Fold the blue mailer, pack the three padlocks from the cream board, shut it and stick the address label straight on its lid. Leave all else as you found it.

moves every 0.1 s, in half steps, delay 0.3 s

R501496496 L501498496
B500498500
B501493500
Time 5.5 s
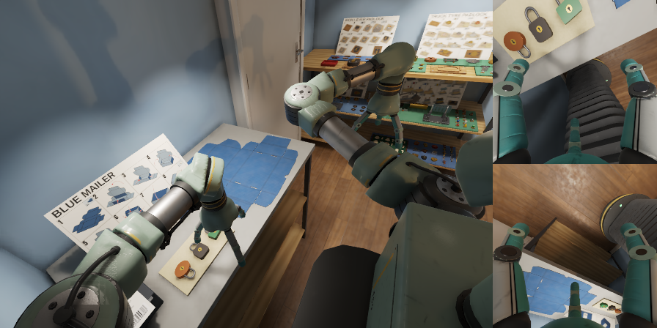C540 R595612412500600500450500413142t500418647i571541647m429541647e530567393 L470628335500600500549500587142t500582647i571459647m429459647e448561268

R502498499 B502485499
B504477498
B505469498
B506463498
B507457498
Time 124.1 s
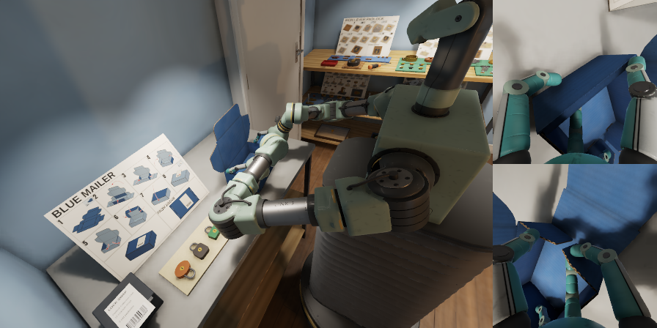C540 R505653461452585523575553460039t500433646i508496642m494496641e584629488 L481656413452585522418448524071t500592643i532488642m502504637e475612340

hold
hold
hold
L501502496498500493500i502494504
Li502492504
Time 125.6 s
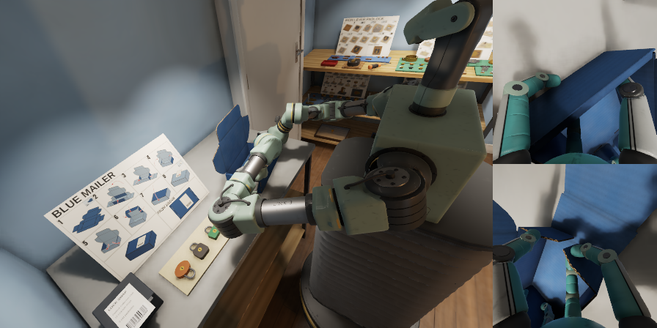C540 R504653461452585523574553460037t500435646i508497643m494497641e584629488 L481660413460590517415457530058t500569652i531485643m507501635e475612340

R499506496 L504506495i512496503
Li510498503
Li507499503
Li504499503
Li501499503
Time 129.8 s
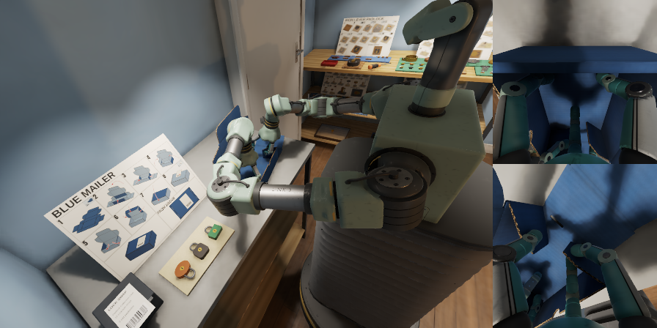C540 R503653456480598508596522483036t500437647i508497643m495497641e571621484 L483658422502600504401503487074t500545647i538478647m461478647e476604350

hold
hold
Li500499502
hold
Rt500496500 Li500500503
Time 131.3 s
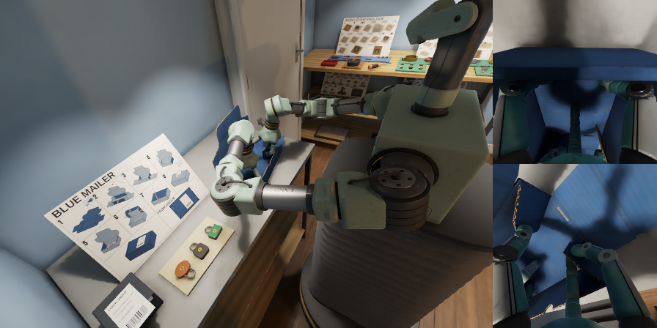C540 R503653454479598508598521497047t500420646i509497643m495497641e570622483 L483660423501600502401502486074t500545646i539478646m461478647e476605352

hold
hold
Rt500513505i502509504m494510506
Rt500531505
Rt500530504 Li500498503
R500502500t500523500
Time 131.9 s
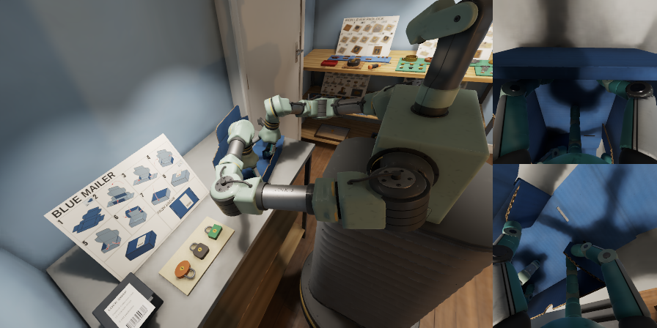C540 R503653454479598508598521497054t500410642i509497643m495497641e570622483 L483660423502600502401502486074t500545647i539478647m461478647e476605352

Rt500515499
Rt500513500
Rt500512500
Rt500512500
Rt500512500 Li500498502
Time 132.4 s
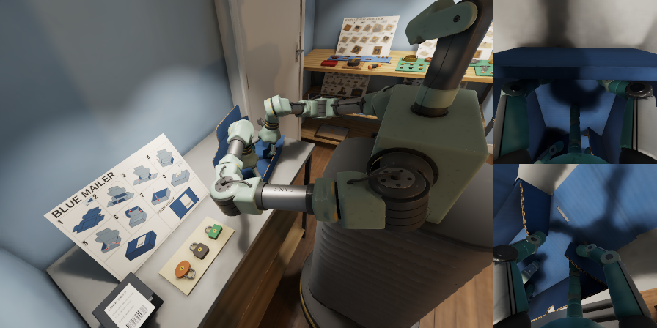C540 R503653454480598508598521497036t500445647i511506647m489505646e570622483 L483660423502600502401502486074t500545647i539478647m461478647e476605352

Rt500512500
Rt500505499i508505497m492506498
Rt500512496i498499493m501500493 Li500497502
R500494500t500511496i497499493m503499493
R501476498500506500500t500505499i500500498m498502499
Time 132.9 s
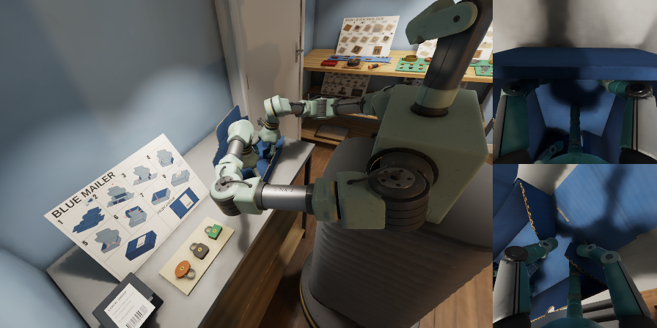C540 R503653454480598508598521497024t500464647i511506647m489505646e570622483 L483660423502600502401502486074t500545647i539478647m461478647e476605352

R502456499498510501500t500492503i513508505m485510506
R501440502498514501500t500494503i517510506m480512507
R501434504496516501500i513508504m486508505
R500434506496520501500e490444514
R501438511493526502500m499501500e498448516
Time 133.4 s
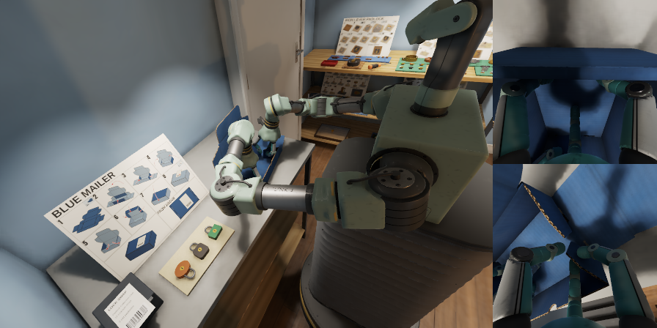C540 R503651454480598508598521494022t500473644i513508642m487507642e570619484 L483660423502600502401502486074t500545647i539478647m461478647e476605352

R505454520489532503500 Lt500502501i500497502
R509470529486540505500
R511484534484544504500
R511488536482546504500
R510492538482546504500 Lt500502500
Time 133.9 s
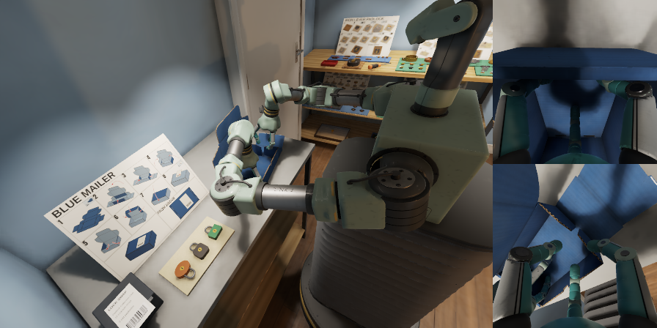C540 R504638456479598507595522476045t500469646i526515646m474515646e570607489 L483660423502600502401502486074t500544647i539478647m461478647e476605352

R510492538482546504500
R510494538482546504500 Lt500503500
R512494539482548504500e533500517 Li500497502
R513494537481546503500e529502514
R513494537481546501500e529502514
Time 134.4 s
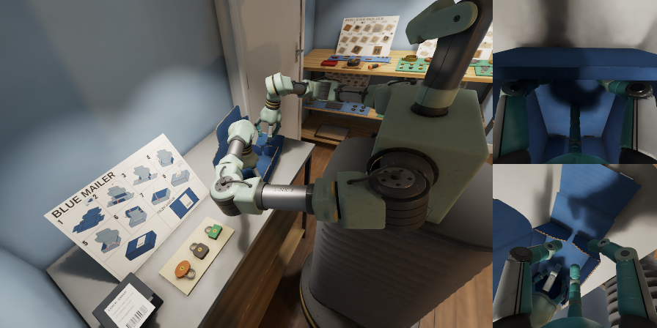C540 R506636463478598503583520449045t500469646i526515646m474515646e575605493 L483660423502600502401502486074t500545647i539478646m461478647e476605352

R511494536482546499500
R508496538482546497500
R507500535482546497500 Lt500502501i500496502
R508504533483546495500
R506508533483546493500
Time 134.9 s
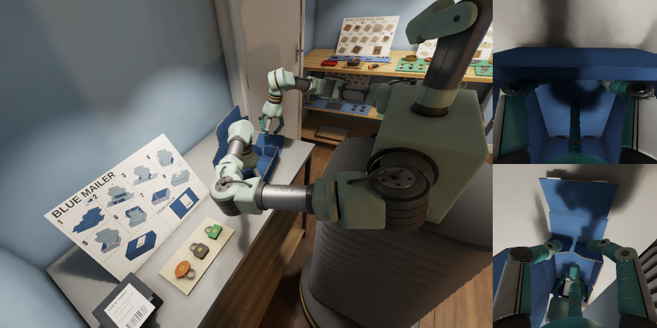C540 R508635470477597497562513423045t500469646i526515646m474515646e582605496 L483660423502600502401502486074t500545646i539478646m461478647e476605352

R506508533484546489500
R504512532485546488500
R502512530485546488500
R502514530485546488500
R502514530485546486500
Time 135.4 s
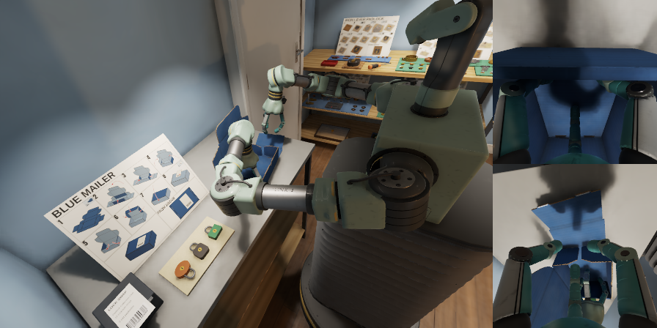C540 R510636477479598493535501406045t500469646i526515646m474515646e585603498 L483660423501600502401502486074t500545646i539478646m461478647e476605352

R502516530485546486500
R502516530486546484500 Lt500503502
R502516530488546484500
R502516530488546484500 Li499496503
R502524530488544484500
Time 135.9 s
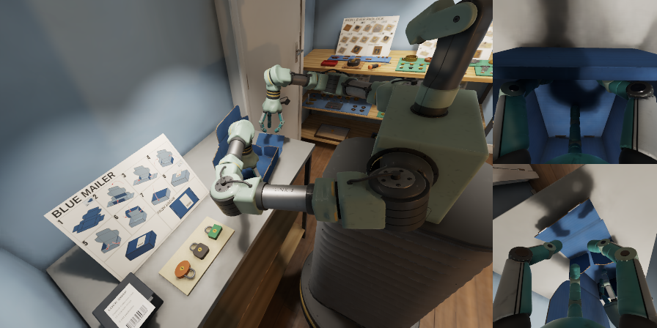C540 R511639483485598488503488401045t500469646i526515646m474515646e586601499 L483660423501600502401502486074t500545646i539478646m461478647e476605352

R501534527490542485500
R501546519491530489500
R501554511491518494500 Lt500504500
R501558504494508498500
R499552502496504501500
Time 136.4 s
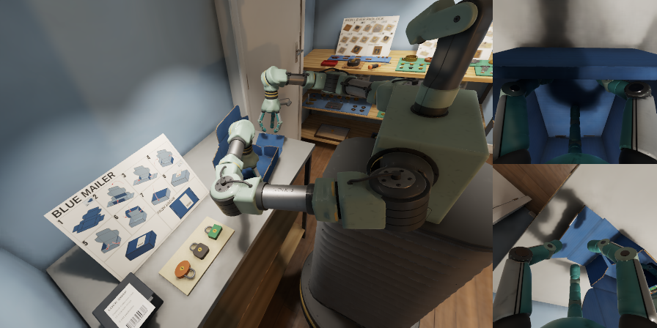C540 R511644489491598483471481406045t500469646i526515646m474515646e585599499 L483660423501600502401501486074t500544647i539478647m461478647e476605352

R500536500
Li499495502
hold
R498500499
hold
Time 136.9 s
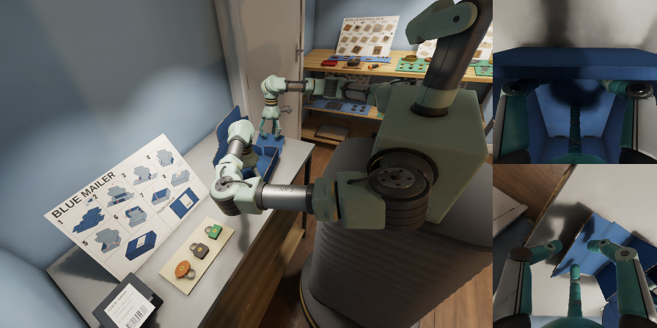C540 R512654491492597479463478410045t500469646i526515646m474515646e586605498 L483660423502600502401502486074t500545647i539478647m461478647e476605352

Rt500501500i499499500m501499500
R499498496t500504500i496498500m504498500e495506496
R498496493e493506496
R496496491t500504500i496498500m504498500
R495496488t500504500i496498500m504498500
R495496488t500504500i496498500m504497500
R495496488t500504500i496498500
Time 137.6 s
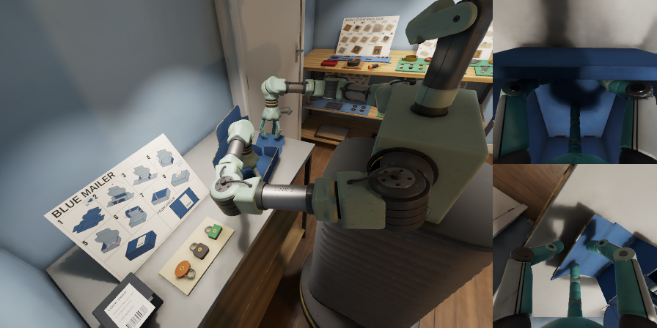C540 R512655491492597479463478410039t500472646i524514646m476514646e586606497 L483660423502600502401502486074t500545647i539478647m461478647e476605352

R495494488t500504500i496498500m504497500
R495494488t500504500i496497500m504498500 Li500494502
R495494488t500499500i496497500m504498500 Li500494501
R495496488i496497500m504498500
R495496488t500498500i496498500m504498500
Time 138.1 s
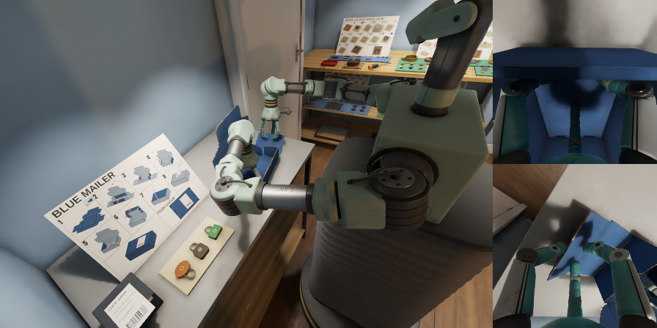C540 R511654489492597479463478410028t500477646i519511646m481511646e585606497 L483660423502600502401502486074t500545647i539478647m461478647e476605352

R495494488i496498500m504498500
R495494488i496498500m504498500
R495494486i496498500m504497500
R495494486i496497500m504497500 Li499495503
R495494488i496497500m504497500
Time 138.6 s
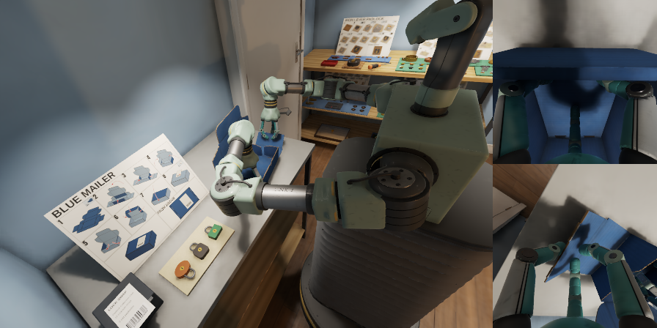C540 R510653486492597479463478410019t500476647i513507647m487508647e584606497 L483660423501600502401501486074t500544646i539477646m461478647e476605351

R495494488i496497500m504497500 Lt500505501
R495496488i495497500m505498500
R494488486502500499500i498499499m502499499
R491476481507500498500t500510496i489494492m511494492
R488460474512500495500t500520490i477488481m523487481
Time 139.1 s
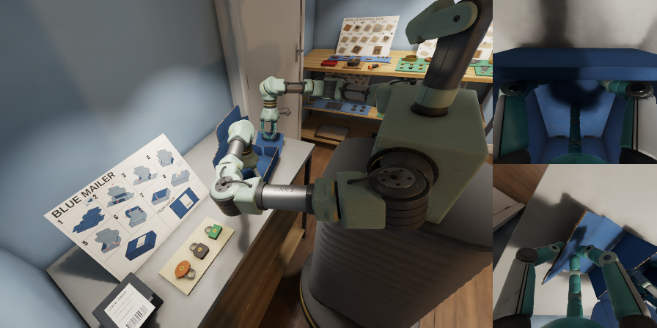C540 R509652485492597479463478410012t500476647i508504647m492504647e583605497 L483660423501600502401502486074t500545646i539477646m461478647e476605351

R486450467514500494500t500529484i468483469m532483469
R483446462517500492500i468485470m532485470
R482446458519500493500
R480450453519500491500
R477452448519500491500
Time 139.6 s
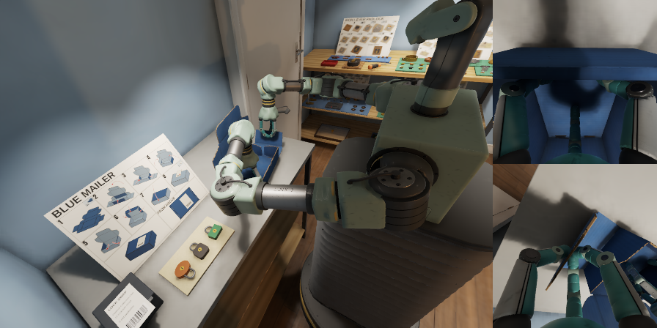C540 R508648481494598484462482409001t500485643i505500644m495500644e580601496 L483660423501600502401502486074t500545646i539477646m461478647e476605352

R475460441519500491500 Lt500505501
R473466439519500493500
R474474437519500493500t500520488
R472480436519500493500
R472488434519500493500
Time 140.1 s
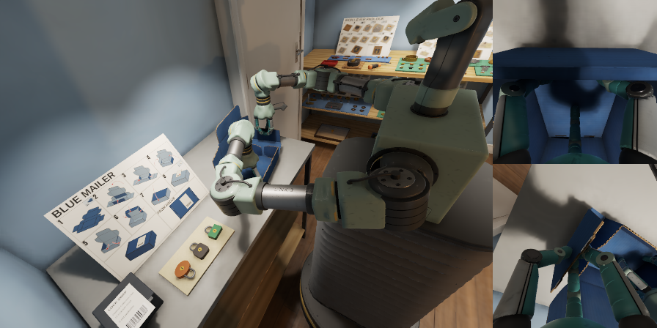C540 R504638471500600498461498408000t500487642i505500644m495500644e569589491 L483660423501600502401502486074t500545646i539477646m461478647e476605352

R471494432517500492500 Li500494503
R477498446514500494500
hold
Ri468484470m532484470
hold
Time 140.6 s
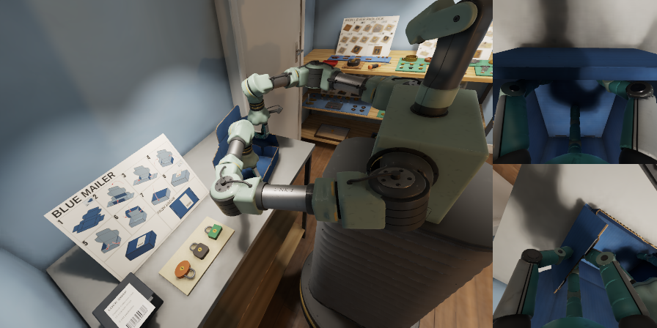C540 R499635460504599509462510408000t500487642i505500644m495500644e559582484 L483660423501600502401502486074t500545646i539478646m461478647e476605352

hold
Rt500517490i470485472m530485472
Rt500506496i485494486m515494486
Rt500486503i511509500m489509500
Rt500475504i527518502m473518502
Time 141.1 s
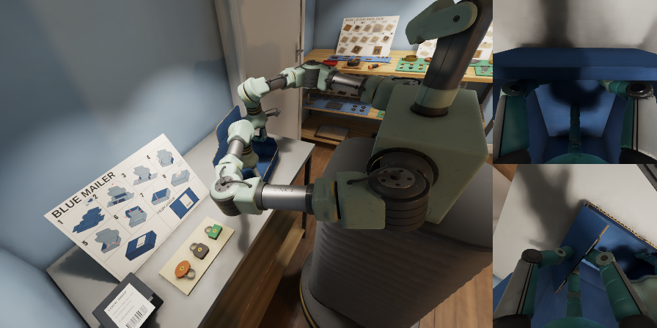C540 R497634456506599513462515409000t500488642i505500645m495500645e556581480 L483660423502600502401502486074t500545646i539478647m461478647e476605352

Rt500473505i527517503m473517503
Rt500478503i521513503m479513503
Rt500487501
hold
R501498502t500498500
R504490509t500502500
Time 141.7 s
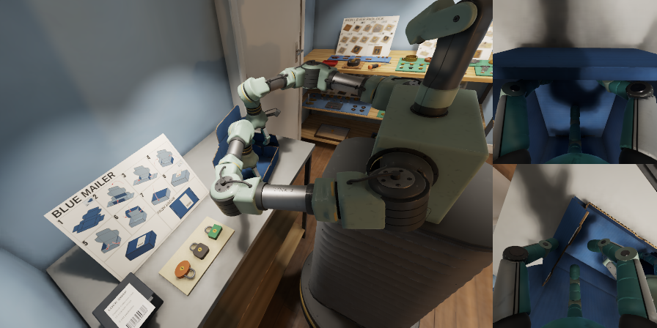C540 R497634456506599513462514409059t500458647i531518647m469518647e556581480 L483660423502600502401502486074t500545646i539478647m461478647e476605352

R507480519498498501500t500504500e513498512
R512470530497494503500t500506500e523498521
R519466536495486505500t500506500
R522466539492474508500t500506500 Li501494502
R524468540489464511500
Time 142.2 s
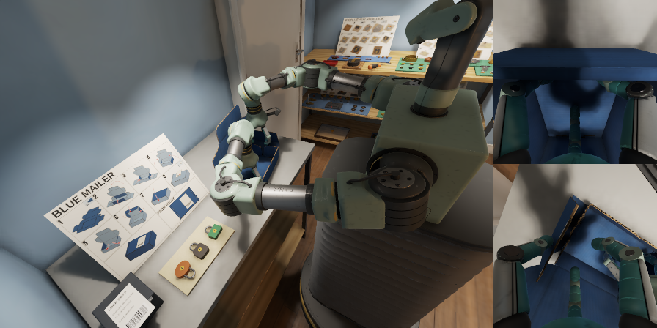C540 R498633457506599513462514409064t500455647i532519647m467519647e557580481 L483660423502600502401502486074t500545646i539478647m461478647e476605352

R525470538488458513500
R526474540489456516500
R528478543492454514500
R532486548494452515500
R537496556496452514500
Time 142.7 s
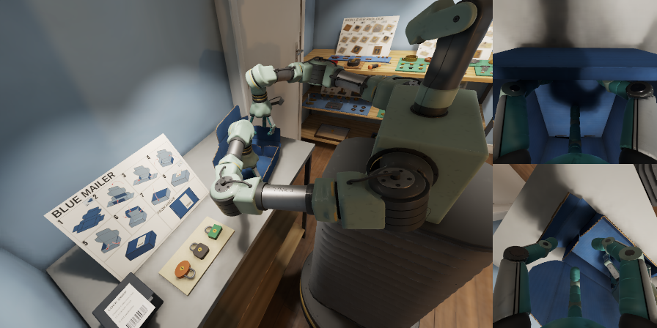C540 R502626465497600506481506402059t500462647i532519647m467519647e568583490 L483660423502600502401502486074t500545646i539478646m461478647e476605352

R540504565501452513500e566556532
R545510570503452513500
R546514573505452512500
R546516575505452512500 Li501493503
R543522570507452512500
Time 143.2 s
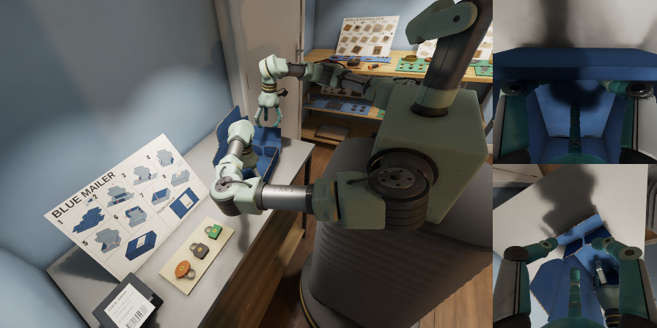C540 R508625474487599500510502401059t500462647i532519647m467519647e578589496 L483660423502600502401502486074t500545646i539478646m461478647e476605352

R532534558509452513500
R519548545510452515500
R505560528510454515500 Li501493502
R494562509509456519500e518592480 Lt500504501
R479546478507458521500e503586474
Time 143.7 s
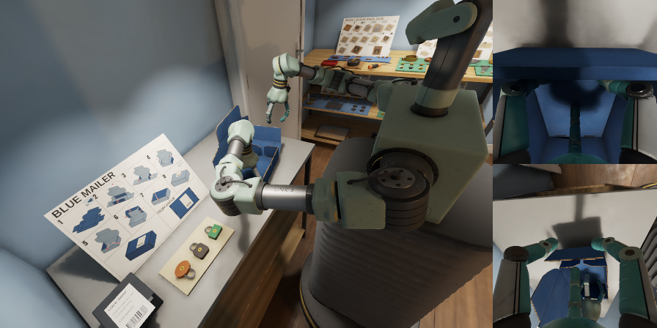C540 R517629488478598498542507409059t500462647i532519647m467519647e592600501 L483660423502600502401502486074t500545646i539478647m461478647e476605352

R466528451502458523500
R457512430499460525500
R455504421499460525500
R454502419501462525500
R455502421501464525500m500502500
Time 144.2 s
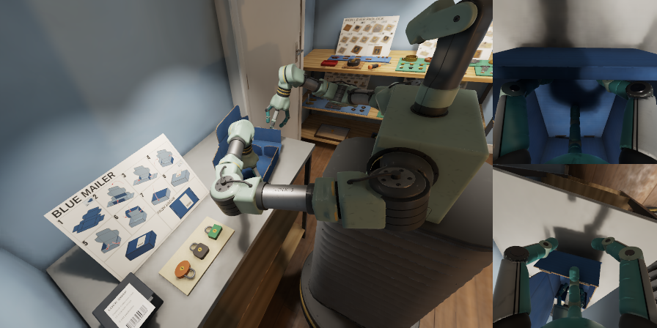C540 R515638489466594494565519427059t500462647i532519647m467518647e595617498 L483660423502600502401502486074t500545647i539478646m461478647e476605352

R458504426503466526500e468558458 Li501493502
R461506431504468524500e471560455
R464510434506470524500m499502500
R466512435506474522500
R471514438509482519500
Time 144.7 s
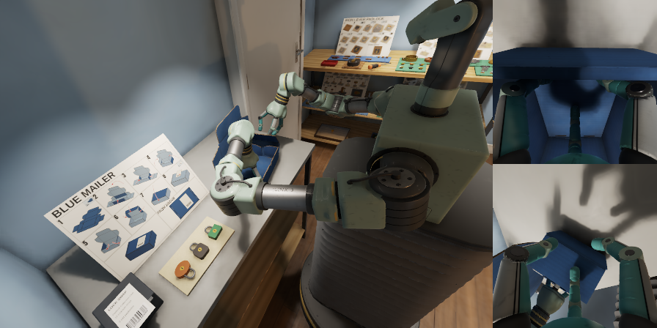C540 R505639472452586483579533448059t500462647i532519647m468518646e589629490 L483660423502600502401502486074t500545647i539477646m461478647e476605352

R478514442512490516500m498503501
R486516446518498511500m495503502
R492514454519502507500m495504502 Lt500504501
R496510468514504504500
Rm497504501
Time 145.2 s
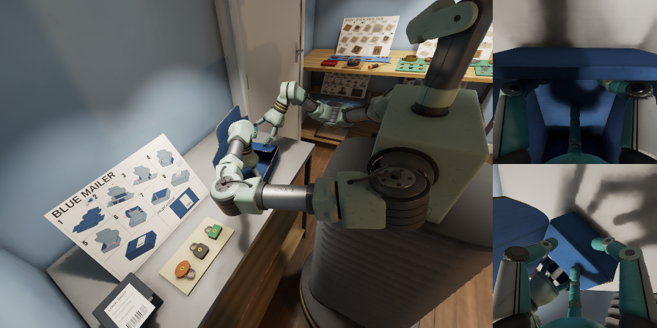C540 R499641460443580480579547461057t500462647i532519647m470517646e586638482 L483660423501600502401502486074t500545647i539477646m461478647e476605352

hold
hold
R502510494511506499500t500503499m500502500
R504516493521510499500t500511500i499501500m509496500e491510487
R506522491529514500500t500513500m511494500e490514483
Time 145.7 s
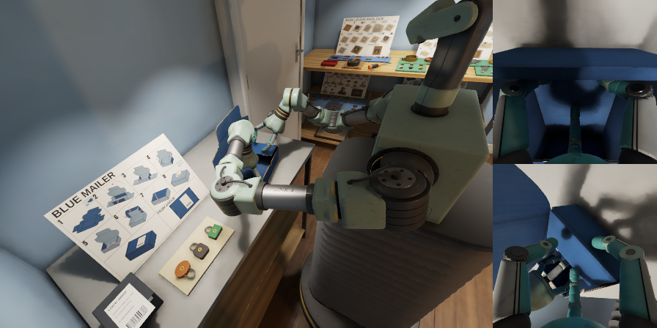C540 R499642456441580487578552464061t500462647i535518647m466519647e585640480 L483660423501600502401502486074t500545647i539477646m461478647e476605352

R508524494529514500500t500512500m511494500
R507526496527514499500m512494500
R507526498523514498500t500506500m511495500
R505526497519514499500t500505500m506498499
R504524499517512498500t500501500i497500500
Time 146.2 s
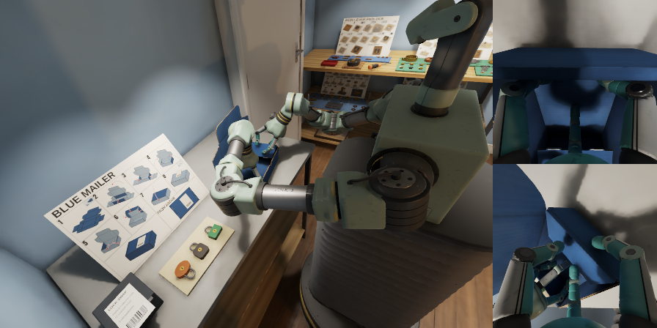C540 R500645455441581501576556466048t500474647i535518647m472515647e584641478 L483660423501600502401502486074t500545647i539477646m461478647e476605352

R504520501515510500500t500507497i487494497m510496495 Li501493503
R505516504513508499500t500516491i474486490m522489487
R506514508509508498500t500527483i463480480m532482476
R506510508505506497500t500526484i465482480m526485479
R506506510t500523486i466483480m519490486
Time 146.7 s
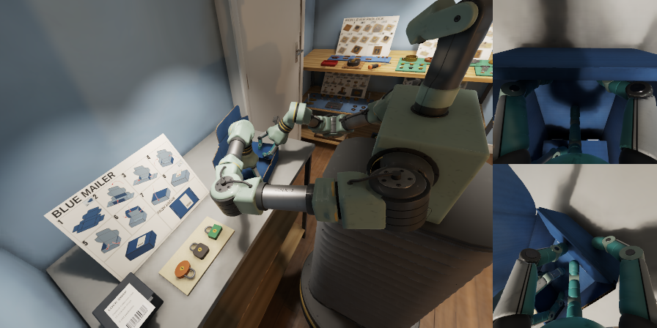C540 R501650455442579518573561468034t500479647i532517646m484508645e583644475 L483660423502600502401502486074t500545647i539477646m461478647e476605352

R505504512503504497500t500521488
R506502510t500520488i469485481 Li502494502
Rt500519489i471486483m516492487
Rt500516490i475489486m513493489
Rt500514492i478490489m511495492
